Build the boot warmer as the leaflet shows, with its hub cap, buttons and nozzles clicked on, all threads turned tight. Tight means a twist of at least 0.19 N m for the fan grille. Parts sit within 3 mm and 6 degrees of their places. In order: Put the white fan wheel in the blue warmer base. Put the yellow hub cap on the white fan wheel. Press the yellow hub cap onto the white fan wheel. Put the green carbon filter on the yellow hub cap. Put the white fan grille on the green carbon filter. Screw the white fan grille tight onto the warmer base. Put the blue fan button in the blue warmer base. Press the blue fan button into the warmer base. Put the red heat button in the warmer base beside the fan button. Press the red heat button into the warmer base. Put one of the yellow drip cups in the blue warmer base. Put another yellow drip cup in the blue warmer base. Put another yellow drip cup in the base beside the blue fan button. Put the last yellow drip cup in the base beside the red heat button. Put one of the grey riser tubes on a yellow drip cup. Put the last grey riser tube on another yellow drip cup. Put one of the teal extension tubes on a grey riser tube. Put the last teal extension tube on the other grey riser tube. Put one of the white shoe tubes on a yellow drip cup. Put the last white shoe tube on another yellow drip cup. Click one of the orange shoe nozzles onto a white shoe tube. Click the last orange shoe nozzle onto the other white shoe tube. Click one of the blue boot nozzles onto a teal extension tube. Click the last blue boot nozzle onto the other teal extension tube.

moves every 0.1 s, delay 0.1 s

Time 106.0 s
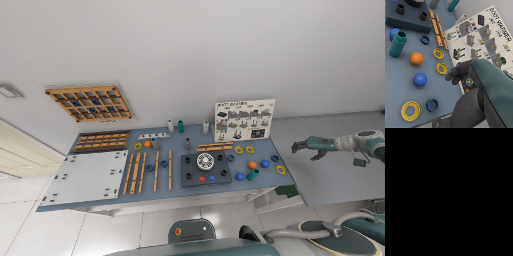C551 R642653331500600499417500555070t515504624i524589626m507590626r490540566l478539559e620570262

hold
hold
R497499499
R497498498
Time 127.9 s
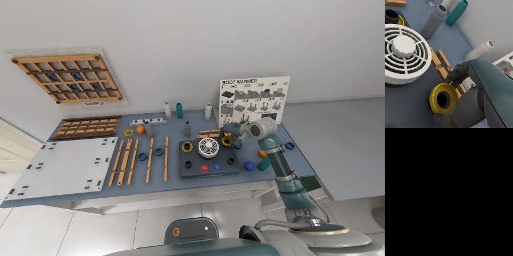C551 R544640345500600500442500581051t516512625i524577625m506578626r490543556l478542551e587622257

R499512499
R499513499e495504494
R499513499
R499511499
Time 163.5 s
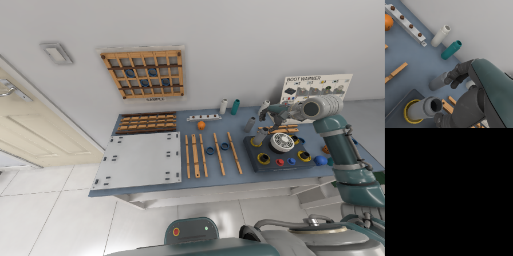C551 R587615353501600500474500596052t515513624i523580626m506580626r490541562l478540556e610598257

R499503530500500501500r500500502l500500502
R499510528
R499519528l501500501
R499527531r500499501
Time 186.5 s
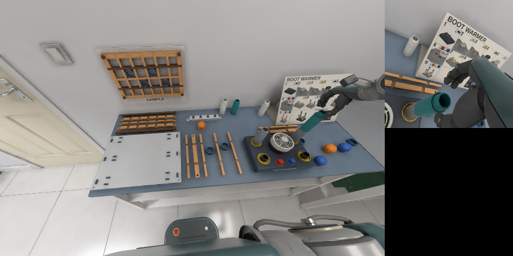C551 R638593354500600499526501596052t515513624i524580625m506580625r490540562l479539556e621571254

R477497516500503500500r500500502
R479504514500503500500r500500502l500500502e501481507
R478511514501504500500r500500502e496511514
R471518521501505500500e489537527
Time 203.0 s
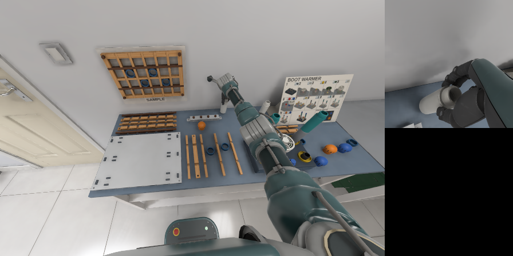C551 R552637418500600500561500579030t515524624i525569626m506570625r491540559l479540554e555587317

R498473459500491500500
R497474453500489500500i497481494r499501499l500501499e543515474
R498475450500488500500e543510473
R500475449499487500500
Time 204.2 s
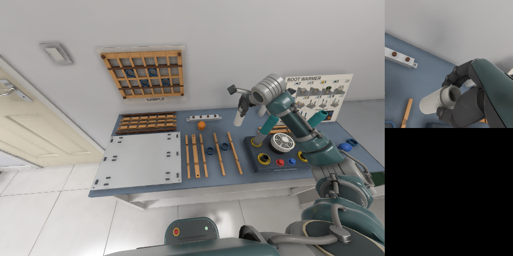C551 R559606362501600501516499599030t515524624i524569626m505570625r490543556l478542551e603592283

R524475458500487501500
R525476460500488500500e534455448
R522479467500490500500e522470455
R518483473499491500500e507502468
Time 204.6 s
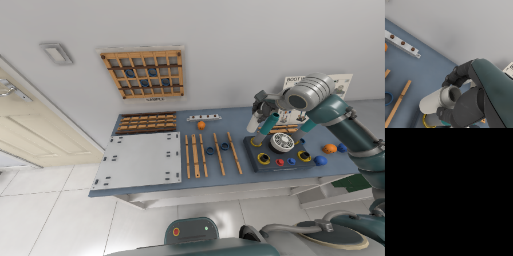C551 R569596346501600501499499600030t515524624i524569626m505570625r490543556l478542551e618578264

R518487475499491500500e496527476
R523493472500491500500
R529500468500490500500
R528513469499491500500
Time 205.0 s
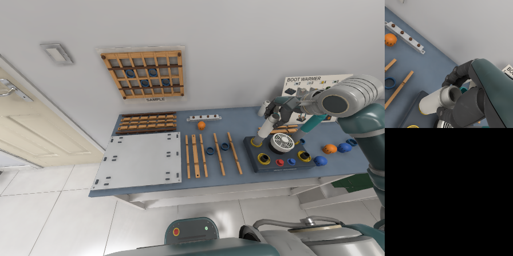C551 R578592335500600501486499599030t515524624i524569626m505570625r490543556l478542551e618584252

R523524474499492500500
R516537481499494500500
R511544487500496500500
R507544492
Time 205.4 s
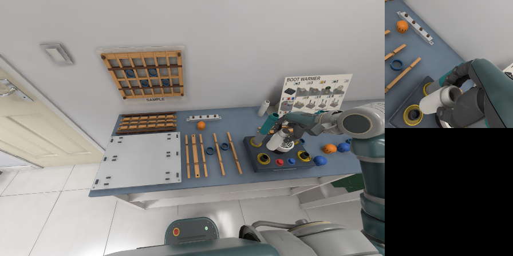C551 R587604326500600500476500597030t515524624i524569626m505570625r490543556l478542551e610600240

R504537495500499499500
R502522497
R500508498
hold
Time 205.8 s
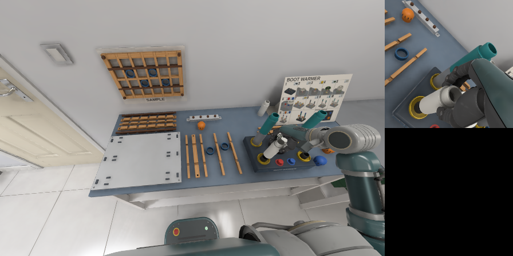C551 R589616324500600500474500597030t515524624i524569626m505570625r490543556l478542551e604608231

hold
hold
R498499500
R498500501
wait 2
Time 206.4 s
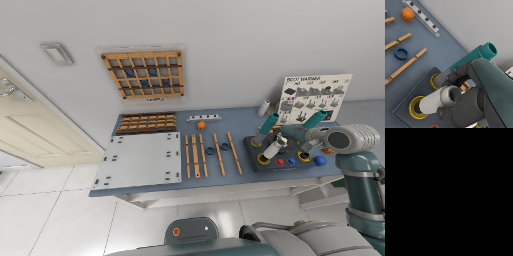C551 R588616324500600500474500597030t515524624i524569626m505570625r490543556l478542551e603608231

R499499500
hold
R499501500
R499508499499500501500
R500516499498500502500
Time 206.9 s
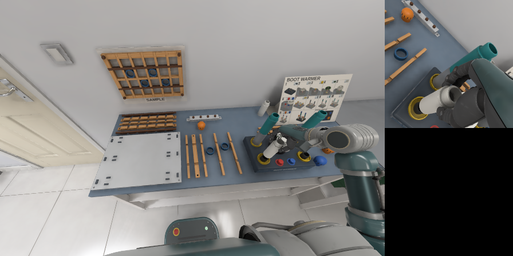C551 R588617324500600500474500597030t515524624i524569626m505570625r490543556l478542551e604608231

R500517499
R499514499
R498511499500500500500
R499511499t503535487i497480493m500483493
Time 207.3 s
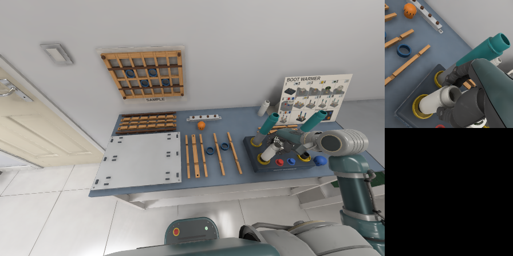C551 R588624324498600498474501597030t515524624i524569626m505570625r490543556l478542551e602610230

R499511499
R499511499
R499509499
R499507500
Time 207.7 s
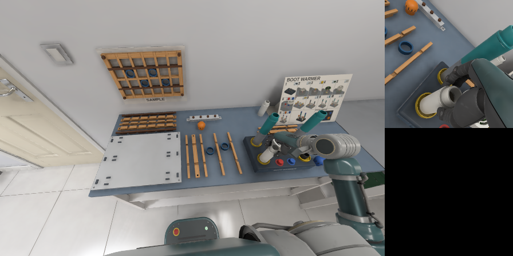C551 R588628324498600498474502597030t514523624i524569625m506570625r490543556l478542551e600611228

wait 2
R499502499t503527492i497485496m500487496
R499501499t501509498i499495499m500495499
R499500499t500499500i500501500m500501500
Rt500499500
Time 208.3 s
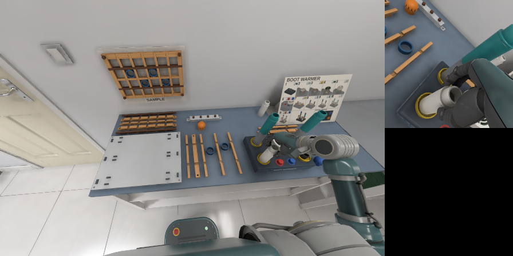C551 R589629324498600498474501597031t514523624i524569625m506570625r490543556l478542551e600612228

Rt500499500i500501500m500502500
R499498499t500498500i500502500m500502500
R499484499t500495500i500505500m500505500r500499501l500499501
R499468500t501491500i500511500m500510500r500499502l500499504
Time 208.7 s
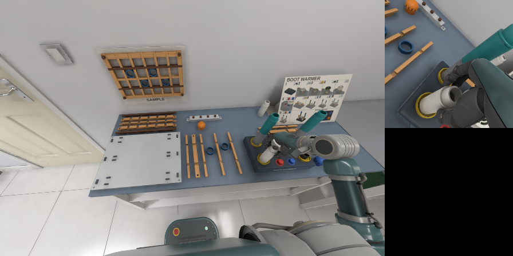C551 R589628324498600498474502597037t514520624i524572625m506573625r490543556l478542551e600612228

R499454500t501494500i500508500m500508500r500498506l500499503
R499449500m501503500r500499504l501499505
R499446499r500497504l501499504
R499448499r500498503l501499504
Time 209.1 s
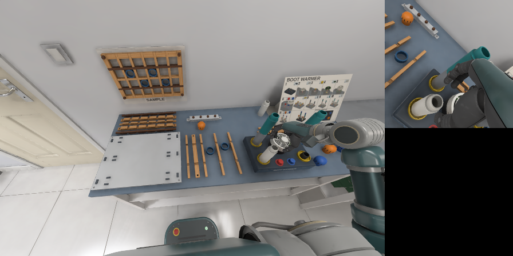C551 R589610324498600498475501597053t515513624i524581626m506581625r490541561l478540556e606606234

R499454499r500499503l500500502
R499464499
R499479499l500500501
Rr500501501
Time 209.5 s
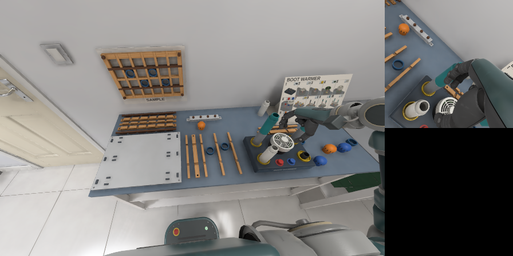C551 R589593324498600498474501597053t515513624i524581626m507580625r490539564l478539559e613597242

hold
Rr500501501
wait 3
R499500499
hold
hold
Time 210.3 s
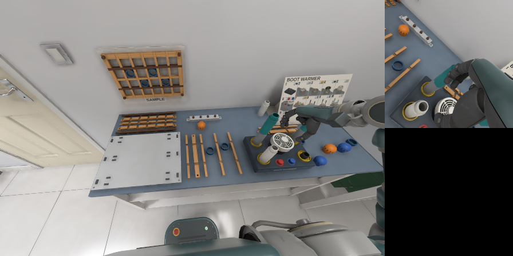C551 R589592324498600498474501597053t515513624i524581626m507580625r490540566l479539560e613596243

hold
B500497500
B500490500
B500480499
B500470499
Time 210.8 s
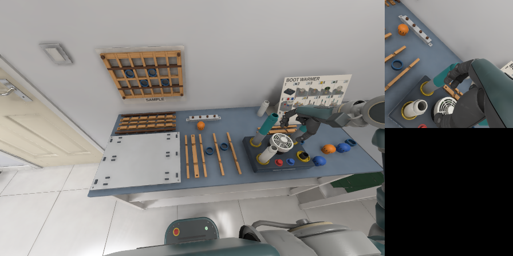C551 R589592324499600498474501597053t515513624i524581626m507580625r490540566l479539560e614596243

B500462499
B500458499
B500456499
B501458499
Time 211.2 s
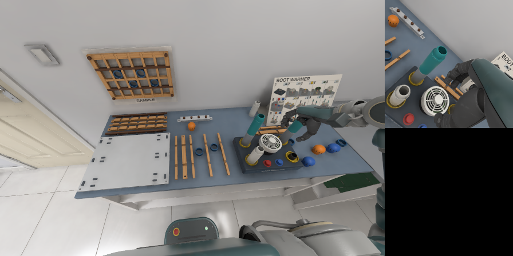C551 R589592324498600498475501597053t515513624i524581626m507580625r490540566l479539560e611596242

B501463499
B500470499
B500479499
B500490500
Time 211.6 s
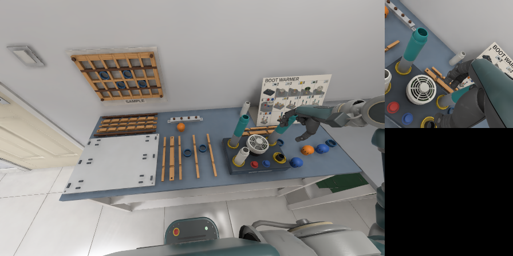C551 R588592324498600498475501597053t515513624i524581626m507580625r490540566l479539560e612596242

hold
hold
R498505517501500498500 B500499500
R499512535501500497500
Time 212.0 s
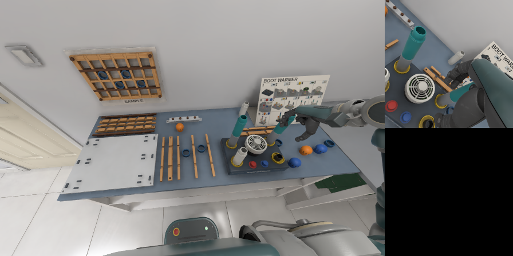C551 R588592325499600498474501597053t515513624i524581626m507580625r490540566l479539560e614595243

R500516547501500496500
R498516549502500496500
R495515549502500495500
R495514547502500495500e507470528
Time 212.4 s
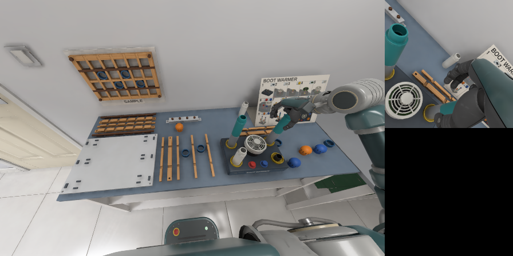C551 R588598341503600499474502597053t515513624i524581626m507580625r490540566l479539560e617586250

R497513545503500496500e497490533
R498514544503500496500e486514537
R496515546503500496500
R495515548502500495500
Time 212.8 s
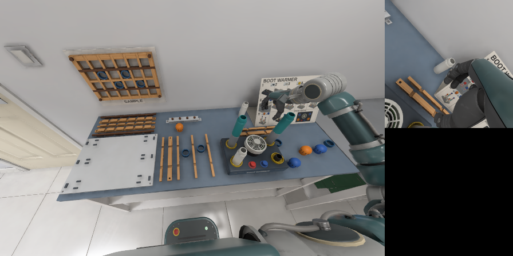C551 R587604360509600501474502596053t515513624i524581626m507580625r490540566l479539560e617581263

R495515550502500495500
R495516550502499495500
R495516550503499495500
R496516550503500495500
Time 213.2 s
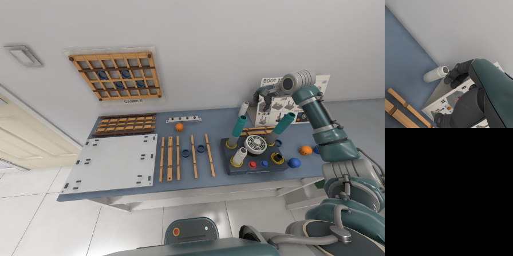C551 R586611380516599503473502596053t515513624i524581626m507580625r490540566l479539560e606588281

R496516550503500495500
R496516549502500495500
R496517544502500495500
R496520538502500495500
